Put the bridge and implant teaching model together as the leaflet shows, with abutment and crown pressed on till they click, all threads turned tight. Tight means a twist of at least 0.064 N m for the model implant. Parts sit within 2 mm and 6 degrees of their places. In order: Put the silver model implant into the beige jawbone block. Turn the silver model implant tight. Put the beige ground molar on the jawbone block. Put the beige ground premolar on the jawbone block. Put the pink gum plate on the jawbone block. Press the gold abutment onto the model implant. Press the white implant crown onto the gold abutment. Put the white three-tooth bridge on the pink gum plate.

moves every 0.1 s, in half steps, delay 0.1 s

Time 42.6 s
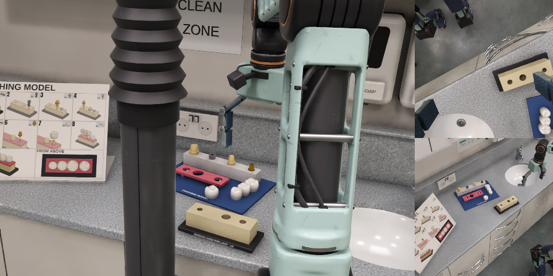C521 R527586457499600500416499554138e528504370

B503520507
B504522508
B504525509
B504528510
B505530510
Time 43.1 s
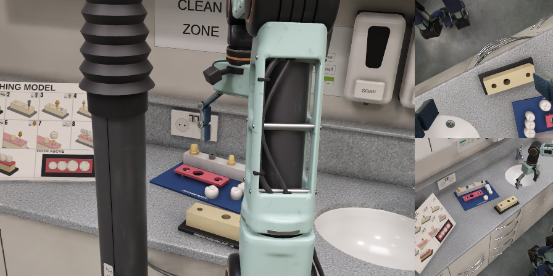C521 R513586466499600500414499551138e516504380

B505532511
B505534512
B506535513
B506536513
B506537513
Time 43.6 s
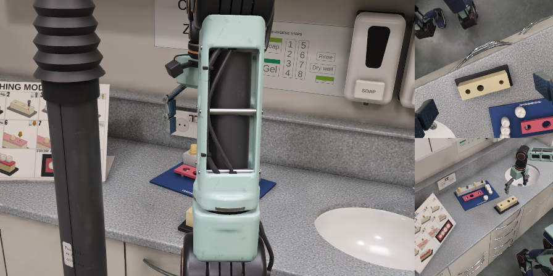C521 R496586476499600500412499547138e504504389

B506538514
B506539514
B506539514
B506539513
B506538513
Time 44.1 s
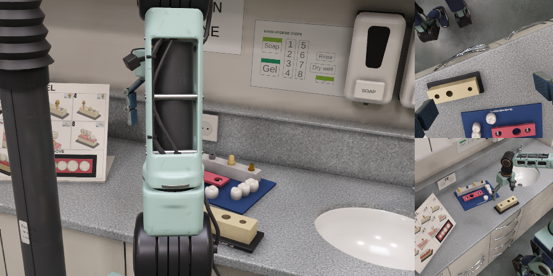C521 R471586489499600500409499542138e482504405

B506537513
B506536513
B506535513
B505534512
B505532511
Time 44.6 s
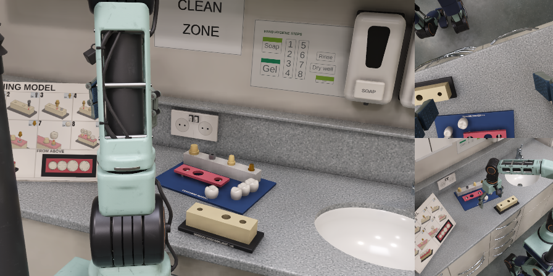C521 R449586500499600499407499538138e464504416

B505530511
B504527510
B504524509
B504521508
B503519507
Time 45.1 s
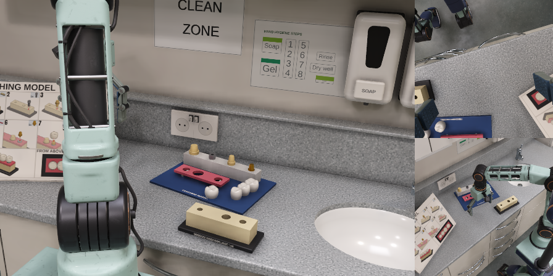C521 R432586507499600499406500534138e451504423

B502516505
B502513504
B502509503
B501506502
hold
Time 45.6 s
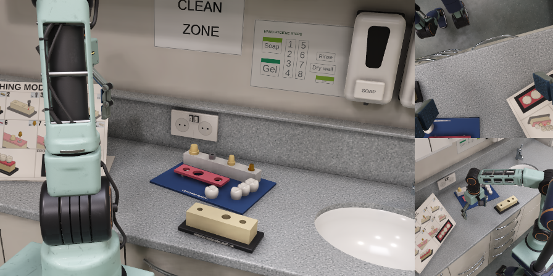C521 R423586510499600499405500532138e445504426

hold
hold
hold
hold
R509502505500504500500
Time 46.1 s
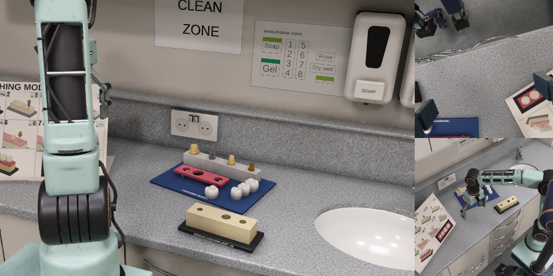C521 R423586510499600499405499532138e445504426

R521506511500510500500
R540514522500518500500
R561520531500526500500
R578526540500534500500
R591528547501540498500
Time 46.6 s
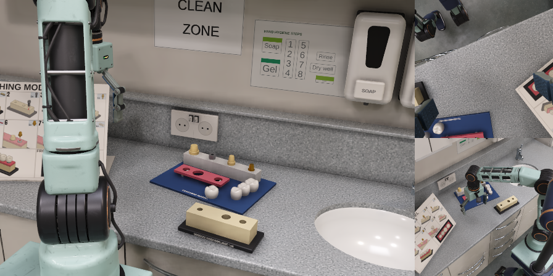C521 R436590517499600499414499551138e446505431

R596530550501542498500
R592530548501542498500
R584528543501538498500
R570522535501530498500
R548514524503520499500
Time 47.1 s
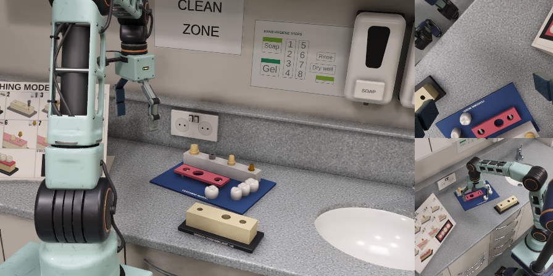C521 R460598529499600499438501578138e449509445

R526508514503512499500
R513504505501506498500
R504502502
hold
hold
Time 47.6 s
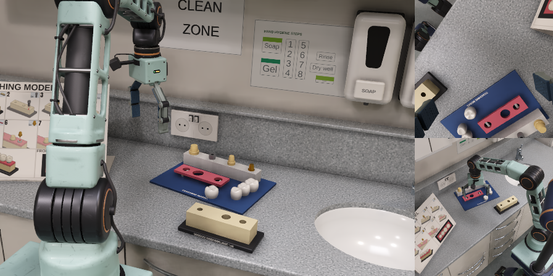C521 R464599531500600500442500582138e450510447

R505504507500496500460
R517510518500494500460
R533520536501488498460
R547528548502480496460
R561538565504474497460
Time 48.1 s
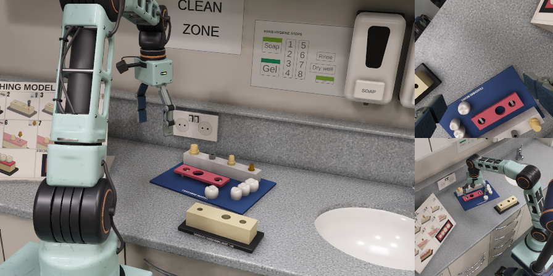C521 R470603538501600500435501576104e452513454

R571544575504472497460
R575546579504470497460
R574544578505468496467
R574544578506468497500
R573544580506470497500
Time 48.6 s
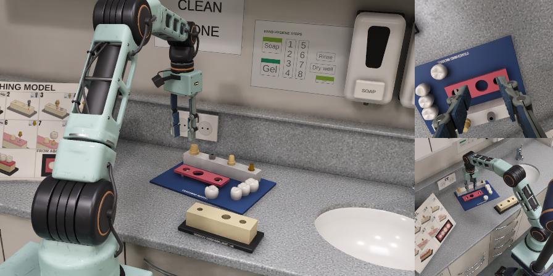C521 R490615559502600504416500554042e463529474

R574546578506470497500
R566544572505472498500
R556542560505476498500
R542540548504482497500
R522530528504490497500
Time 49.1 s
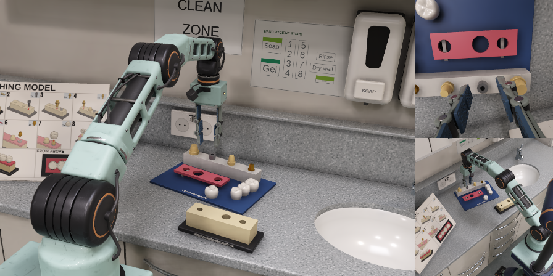C521 R507627576502600507405500533042e475554489

R508522511
R503510504
hold
R500502500
hold
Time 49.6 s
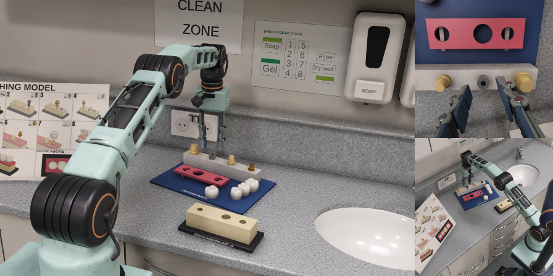C521 R508630578503600508405500531042e475556490

hold
R500506500500500500492
R501514503
R501526503
R501534503
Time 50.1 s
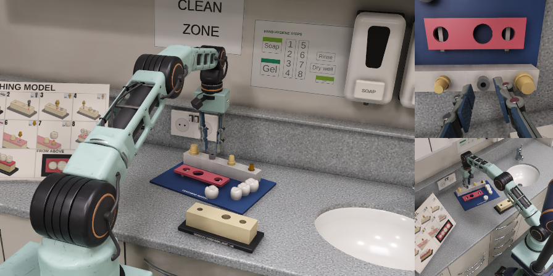C521 R508633578503600508405500531034e475557490

R501530503
R502520501
R502510501
hold
hold
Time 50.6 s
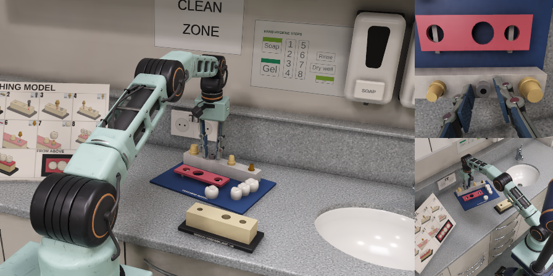C521 R508638578503600508405500531034e476558491

hold
R500500500500500500467
hold
hold
hold
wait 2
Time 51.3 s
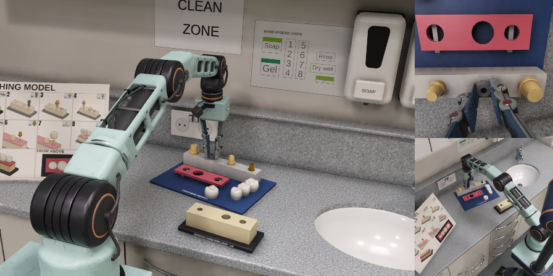C521 R508638578503600508405500531020e476558491

R500492500
R500480500
R500462500
R500450500
R501450489500494500500
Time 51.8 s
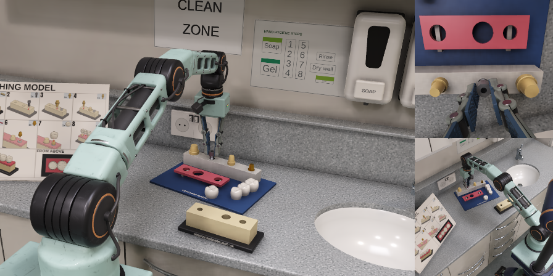C521 R508632579503600509405500531020e476557490

R505462473500484500500
R511474447500470500500
R517480418500454500500
R519484397497442501500
R519486385497436501500
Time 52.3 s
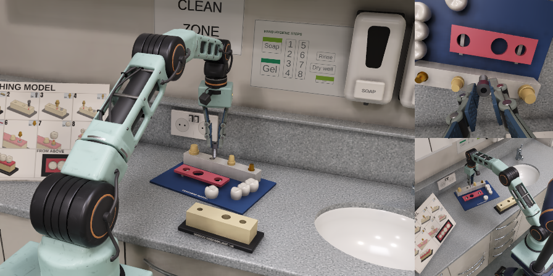C521 R511623565501599510400501504020e477536476

R523492378497432501500
R523492374497430501500
R522492375496428500500
R523492374496428500500
R524492375496428503500
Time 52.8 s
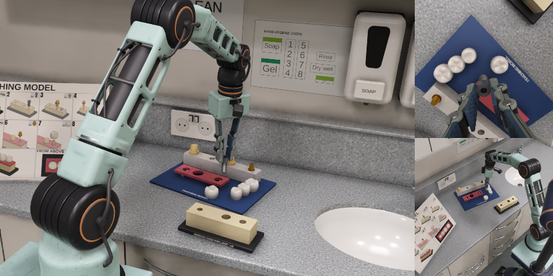C521 R517621531496600509419502442020e480518451

R524494376496428503500
R524494376496430500500
R523494378497432501500
R521496389497436501500
R518500403497444501500
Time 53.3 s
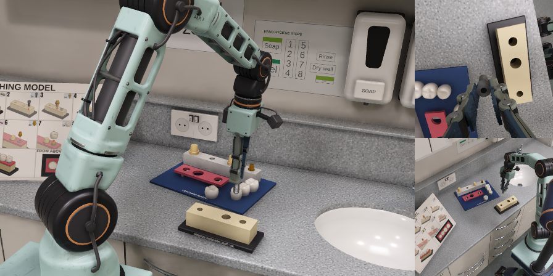C521 R523619498492600504471502404020e478510432

R515506426497456501500
R509514455497472501500
R505518478497486501500
R502520492
R501514498
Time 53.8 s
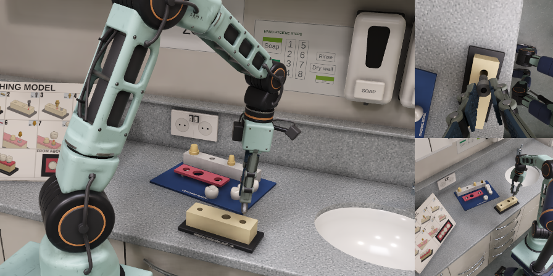C521 R526622483491600501500501400020e478509429

hold
hold
hold
R499502502
R499504502
R497508501
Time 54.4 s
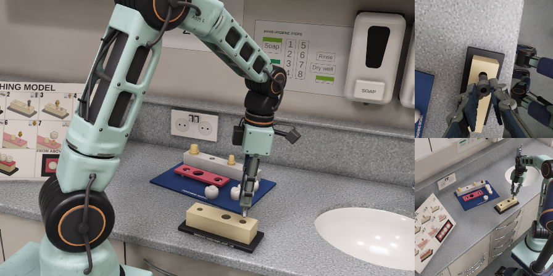C521 R526624484491600501500501400020e479510429

R497510501
R499510502
R499510502
R500510500
R500510500
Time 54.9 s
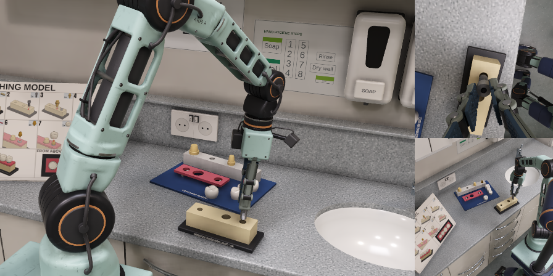C521 R525626484491600501500501400020e480510430

R500512500
R500512500
R500510500
R500510500
R500510500
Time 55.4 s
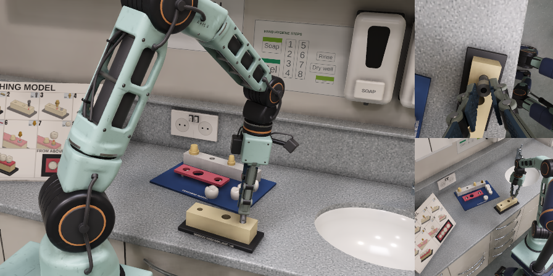C521 R525629484491600501500501400020e481511431

R500510500
R500510500
R500512500
R500510500
R498508499
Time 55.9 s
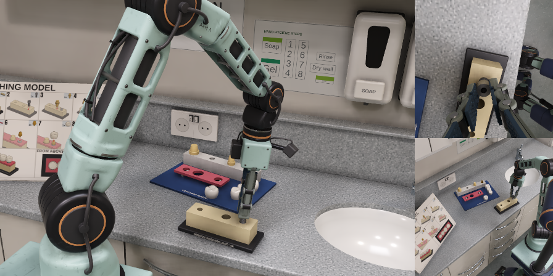C521 R525632484491600501500501400020e483512431

R498506499
hold
R500500500
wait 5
R500500500500520500500
R500500500500546500500
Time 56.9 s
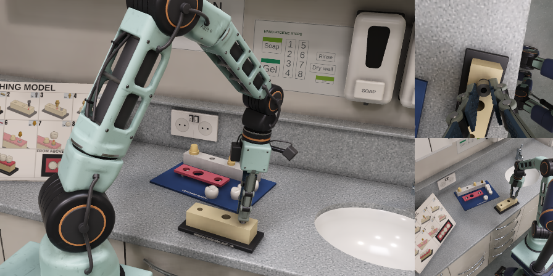C521 R525633484491600501498501400020e482512431

R500500500500574500500
R498500499500592500500
R498500499500600500500
R498500499500604500500
R498500499500604500500
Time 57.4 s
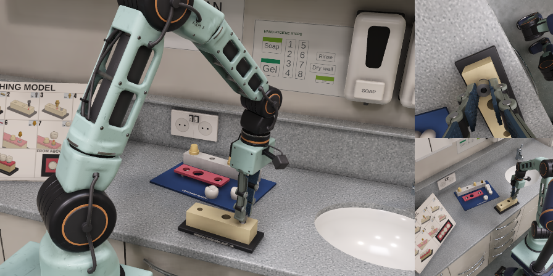C521 R525633484494600507428500431020e477510432

R498500499502604501500
R496500498502602501500
R496500498500602500500
R496500500500602500500
R496500500500602500500
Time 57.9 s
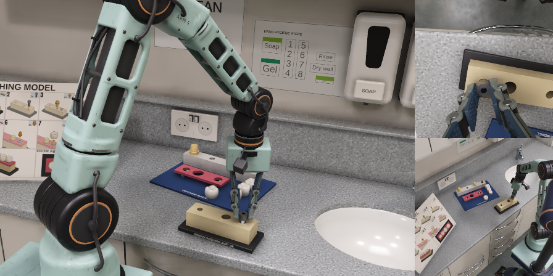C521 R525633484502600509402500522020e471508433

R496500500500604500500
R497500501502604501500
R496500503503602499500
R496500503501602498500
R496500503502604501500
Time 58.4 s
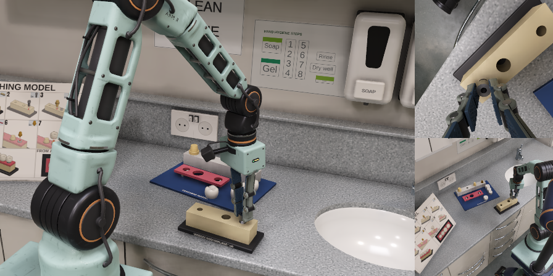C521 R525634484509600503464501593020e467508437

R496500503502604501500
R498500504502602501500
R498500504502602501500
R498498504503604499500
R498498504503604499500
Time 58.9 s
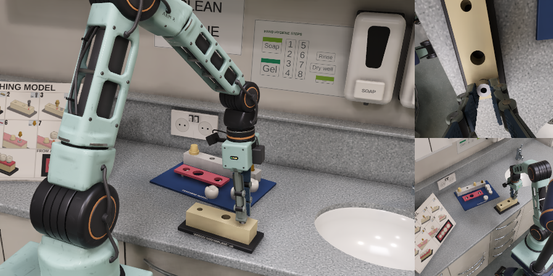C521 R525634484507600494558501582020e465511445

R498498504503602499500
R499498502501600498500
R501498503501582498500
R501498503501558498500
R499498502501530498500
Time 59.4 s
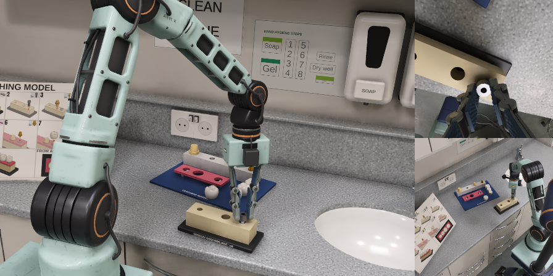C521 R525634484500600491600501509020e465513452

R499498502501510498500
hold
hold
R499498502500498500520
hold
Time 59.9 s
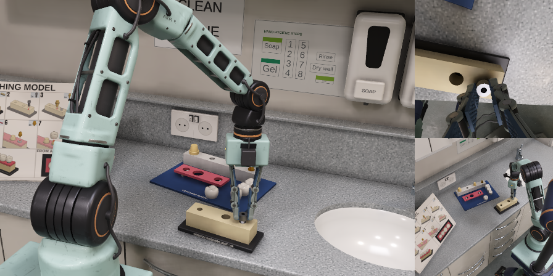C521 R525634484500600491600500500020e464514452

hold
hold
hold
hold
R501500498500488500500
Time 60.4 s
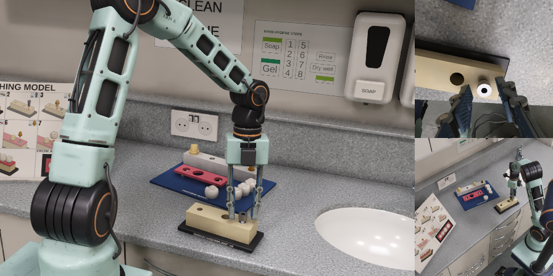C521 R525634484500600491600500501040e464513452

R501500498500468500500
R500502500502442501500
R500502500502416501500
R502500501502402501500
R502500501502398501500
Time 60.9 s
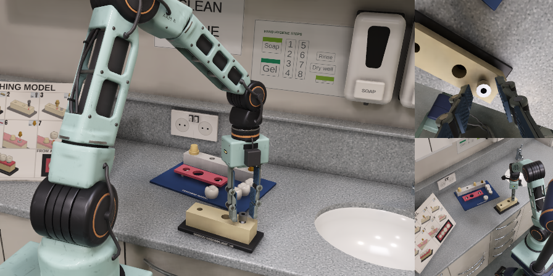C521 R525634484504600493586500550040e465511447

R500500500499398502500
R500500500499398502500
R499500502501396503500
R500500500501396503500
R500500500499396502500
